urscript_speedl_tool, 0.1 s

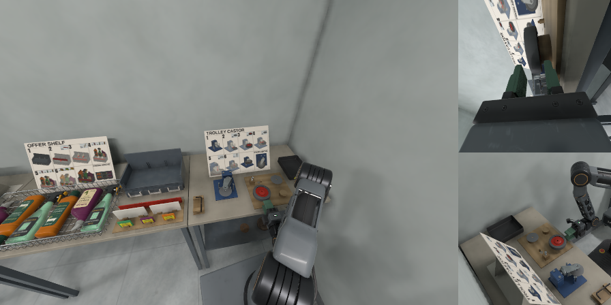R 197 719 448, -19 0 98, 0 100 0, 34. Base. Camera 1582, 0 63 78, 100 0 0

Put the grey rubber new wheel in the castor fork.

speedl(in_tool([0.002, 0.000, 0.036, 0.00, 0.00, 0.00]), a=5)
rq_move(163)
set_base([0.000, 0.000, 0.00])
